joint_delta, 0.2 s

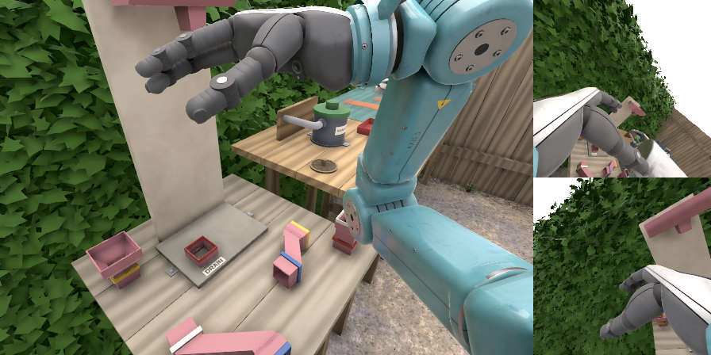R joints 79 29 5 137 -96 95 -80, 415 -120 488, -2 95 -31, 100 4 7, 76, tips 15 4 127, 21 93 126, 4 97 125. L joints 79 88 45 121 -45 80 -58, 177 251 643, 14 -99 0, -99 -14 -3, 96, tips 15 12 123, 21 -106 124, 4 -106 125. Torso joints 144. Base. Head -37 33. Camera 216 -53 535, 68 -50 -54, -60 -80 0

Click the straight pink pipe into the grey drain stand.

R476577513474564510395485t500493498i500503499m500499500 L500502500498501499499500 T499 B500500500
